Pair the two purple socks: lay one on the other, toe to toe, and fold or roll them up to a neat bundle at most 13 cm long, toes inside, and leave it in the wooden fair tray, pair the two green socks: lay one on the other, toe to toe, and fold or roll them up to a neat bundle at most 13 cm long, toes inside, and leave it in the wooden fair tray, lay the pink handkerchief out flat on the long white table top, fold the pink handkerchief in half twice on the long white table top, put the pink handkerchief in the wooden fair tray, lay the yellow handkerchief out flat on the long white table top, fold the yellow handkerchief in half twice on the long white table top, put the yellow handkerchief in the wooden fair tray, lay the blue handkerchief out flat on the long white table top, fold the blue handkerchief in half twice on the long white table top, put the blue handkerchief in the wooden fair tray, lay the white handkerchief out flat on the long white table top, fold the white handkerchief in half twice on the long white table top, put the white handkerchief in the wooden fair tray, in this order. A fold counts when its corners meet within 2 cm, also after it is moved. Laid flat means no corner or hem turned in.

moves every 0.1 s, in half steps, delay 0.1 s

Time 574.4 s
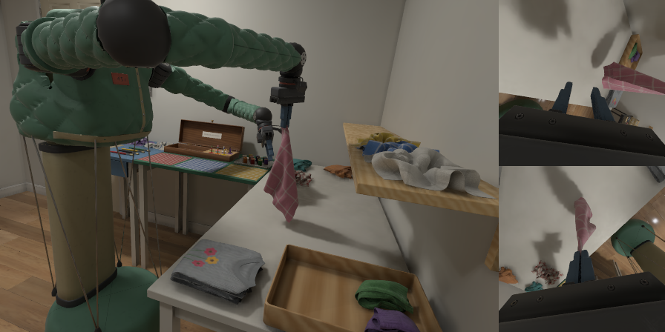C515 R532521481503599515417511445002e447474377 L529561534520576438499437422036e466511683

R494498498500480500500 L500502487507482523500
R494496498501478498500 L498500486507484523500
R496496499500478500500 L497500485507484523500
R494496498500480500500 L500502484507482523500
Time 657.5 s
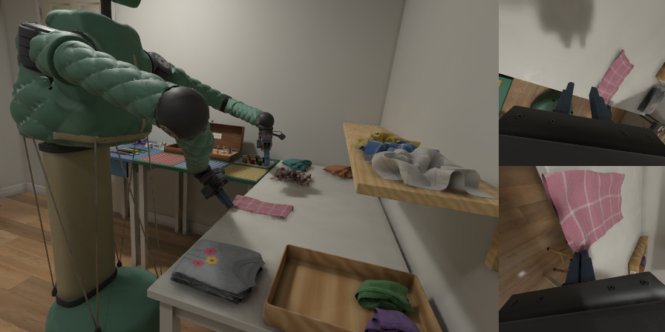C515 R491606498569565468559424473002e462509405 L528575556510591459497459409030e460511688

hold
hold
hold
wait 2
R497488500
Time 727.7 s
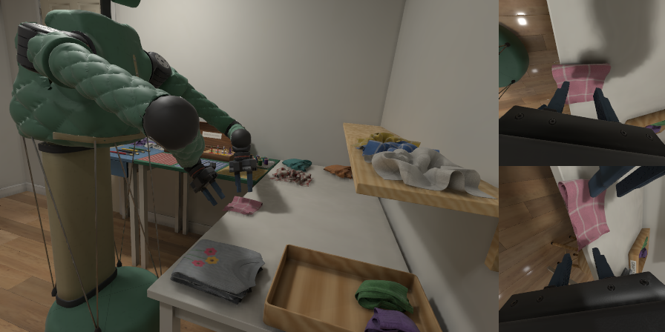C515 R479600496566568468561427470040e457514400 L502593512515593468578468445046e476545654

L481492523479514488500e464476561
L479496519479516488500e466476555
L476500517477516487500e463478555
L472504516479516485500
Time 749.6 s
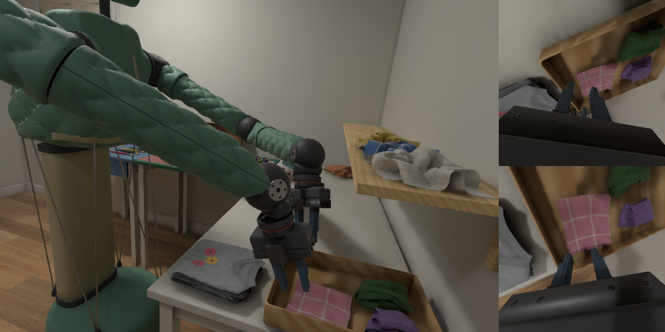C515 R531588366535594496586466463034e402475343 L542582399501591458562466429030e502532543

hold
L500496503
hold
R499494507 L501494506
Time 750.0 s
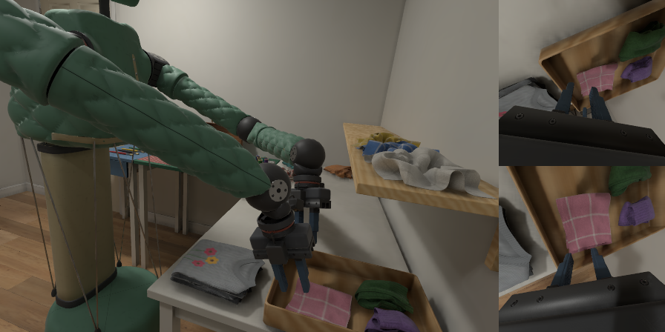C515 R531589365535594496587466463034e402475343 L542582399501591458562467429030e502532544

R499494507 L499494507
R499494504
hold
L499496502
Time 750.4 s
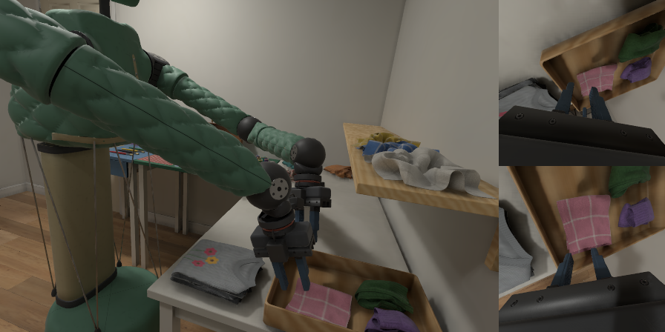C515 R531588366535594496587466463034e402475343 L542582399501591458562467429030e502532544

hold
R496494505500500500503 L498492509501502498500
R491486505502504504500 L499480527506506499500
R484478507502506507504 L501466547508510499500
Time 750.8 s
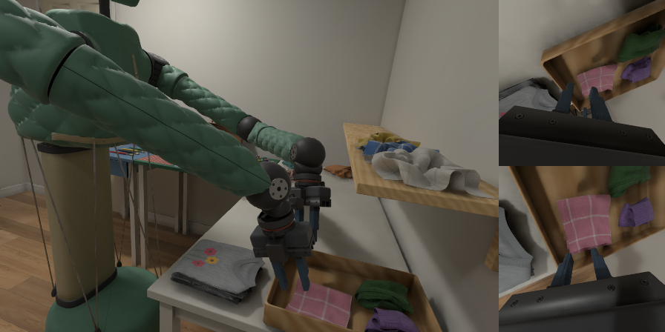C515 R531588366535594497587467463034e402475343 L542581400501591459561467428030e502532544

R481474508504508508500 L500460557510514498500
R478476508504510508500 L501460560511514496500
R481476508504510508500 L500460557511514496500
R482478506504508508500 L500466551511512499500
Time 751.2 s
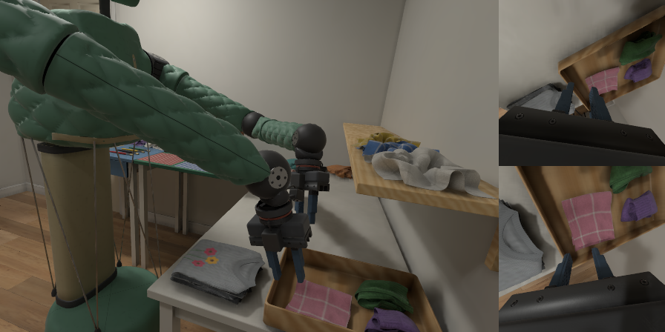C515 R526583367528596497586473456038e400472342 L543573413500594467553472420030e507526554

R489484504 L500478531
R495494503502502501503 L498490512
R499498502500500500500 L497496503500502500500
hold
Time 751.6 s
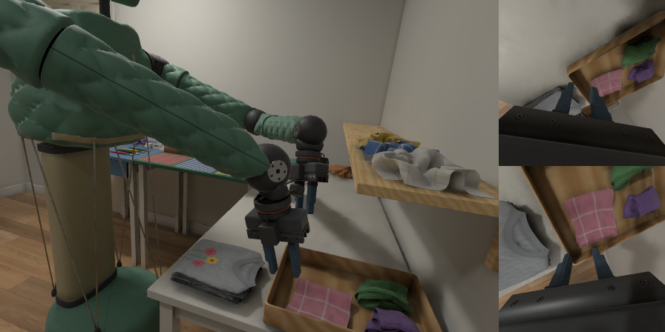C515 R525582367526596498585476453041e399471342 L543570417499595470550474417030e508524556

hold
R497494503
hold
hold
L499498502
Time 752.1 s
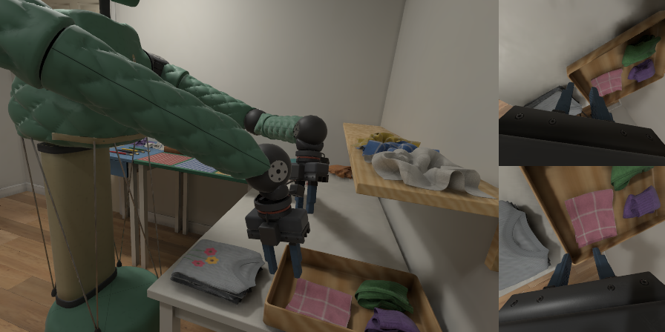C515 R525582367526596498585476454041e399471342 L543570417499595469550474417030e508524556

hold
hold
R499498502 L497498500
R497498500
hold
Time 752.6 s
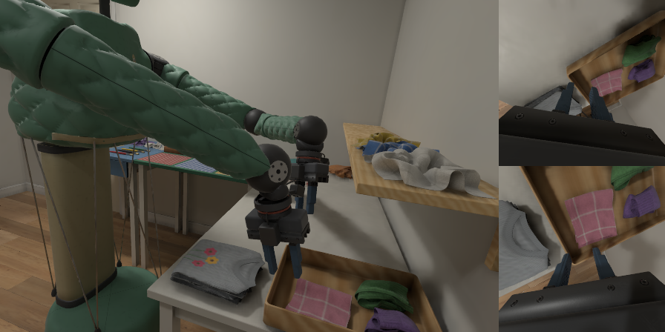C515 R525582367526596498585476454041e399471342 L543571416498595469550474417030e508524556

L497496503
hold
R500496503500500500488
R511502512497498503500
R530512524495496506476e569512532
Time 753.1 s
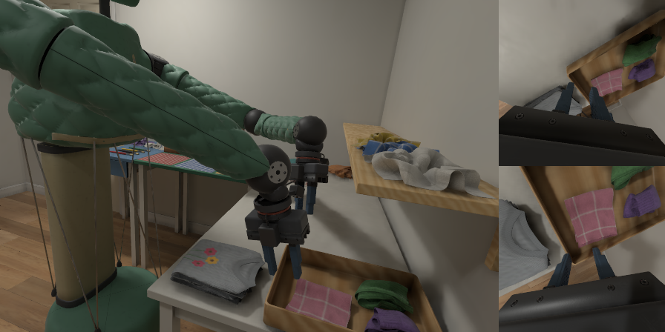C515 R525582367526596498585476454041e400472343 L542571417499595469550474417030e508524556

R542518534495494509500
R543520532494492511491
R533524526494492511500
R523524519492492509500
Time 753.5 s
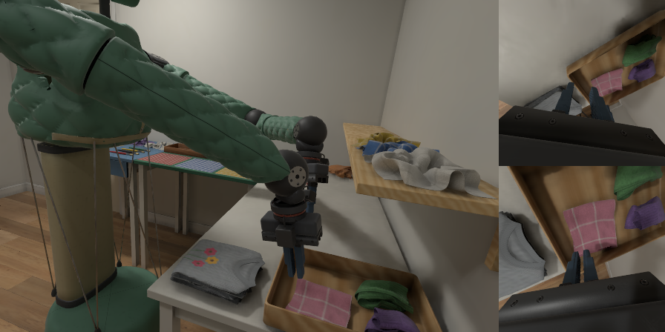C515 R534587373520598495589480459006e414473350 L543571417498595469550474417030e508524556

R517526511495494506500
R513526506
R507528503
R507530503
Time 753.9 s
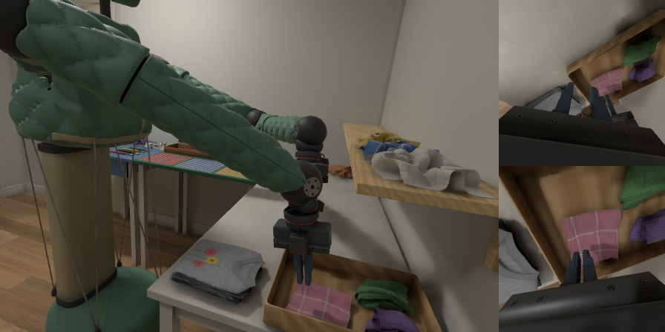C515 R538593374516599493591483462006e420477353 L542571416499595469550474417030e508524556

R507532503
R506534502
R502524501
R499508502
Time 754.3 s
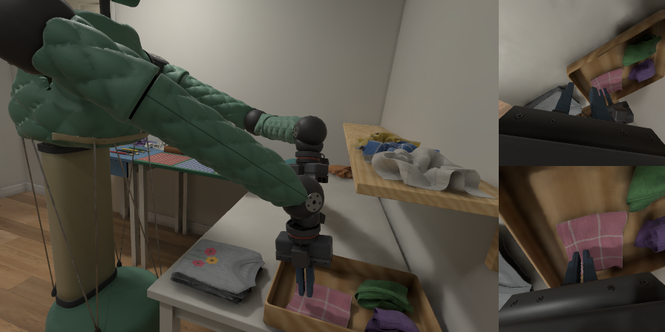C515 R540601375516599493591483462006e423481355 L543571417498595469550474417030e508524556

R497498503
hold
hold
hold
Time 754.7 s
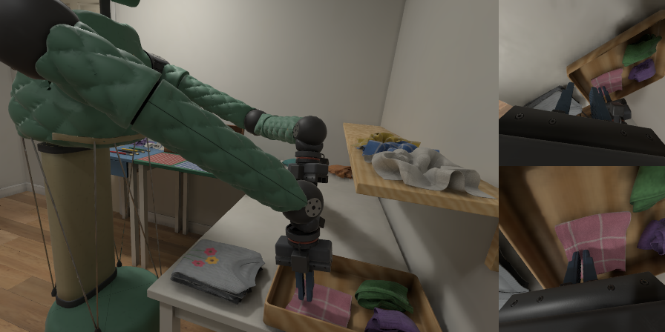C515 R539602375516598493591483462006e423482355 L542571417499595469550474417030e508524556

R499498502
R499500502
hold
R497500503
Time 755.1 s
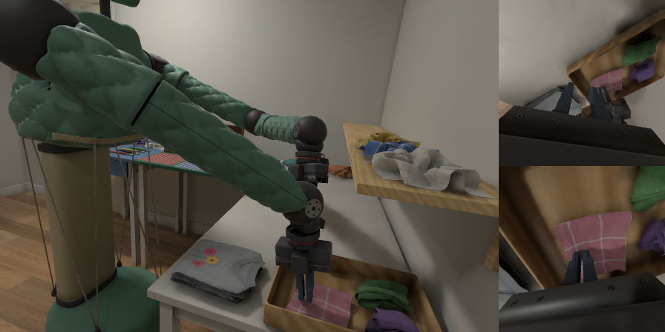C515 R539602375516598493591483462006e423482355 L543571416498595469550474417030e508524556

hold
hold
R499496502
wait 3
R497498503
hold
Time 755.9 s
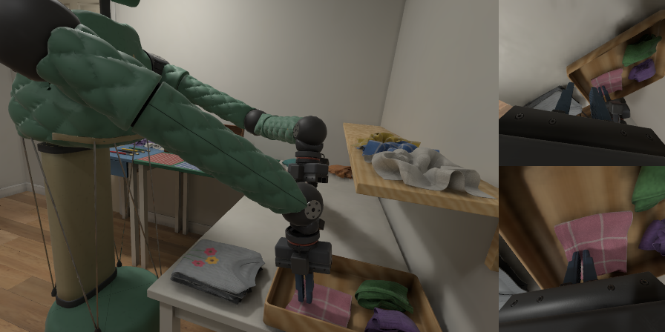C515 R539603375516598493591483462006e423482355 L543571416498595469550474417030e508524556

R499500502
R500500503
hold
R497498503
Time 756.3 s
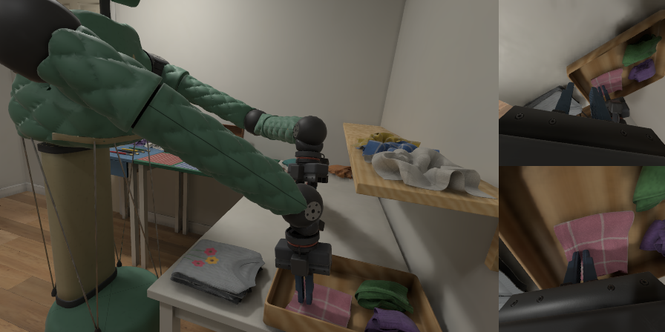C515 R539604375516598493591483462006e423483356 L543571416499595469550474417030e508524556

hold
hold
hold
R499498502
hold
R497500503
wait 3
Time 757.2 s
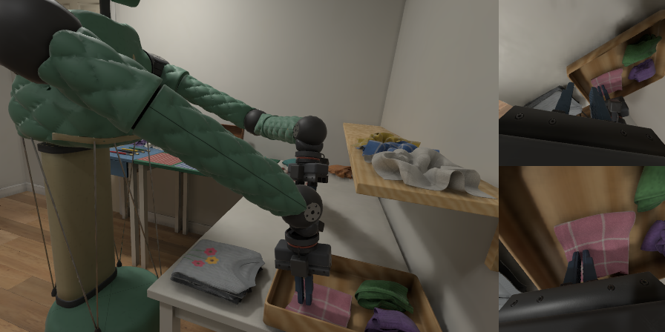C515 R539604375516598493591483462006e423483356 L543571416499595469550474417030e508524556

hold
R499498502
R498498499500498500500
R497500497500496500500
R495498493499494502500
R495498493499494502500
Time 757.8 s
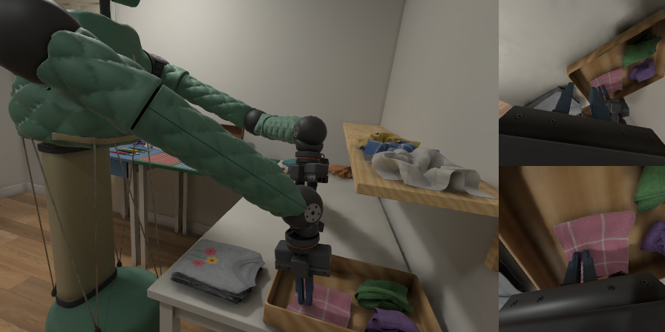C515 R539604374516599494592483465006e423483355 L543571417499595469550474417030e508524556

R495500493500494500500
R497500495498494499500
R495498493498494499500
R495498493500496500500
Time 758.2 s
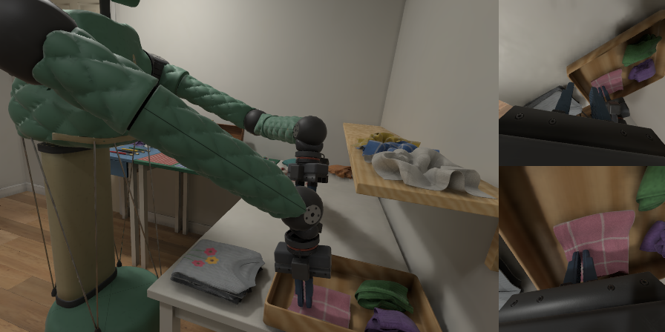C515 R539604373516598494593483468006e422484355 L542571417499595469550474417030e508524556

R496500492500496500500
R496500492499494502500
R495498493499494502500
R495500493498496499500
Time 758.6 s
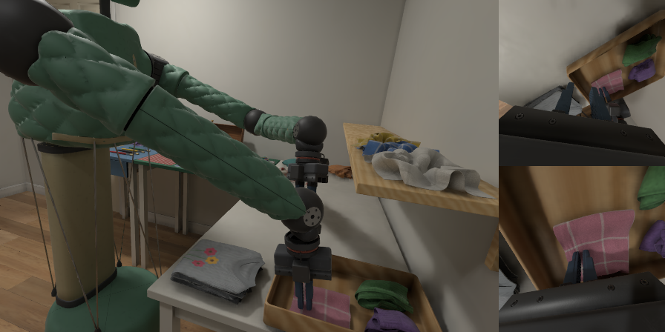C515 R539604371516599495595483472006e421484354 L543571416499595469550474417030e508524556

R495500496498498499500
hold
hold
R497492500
R497488500
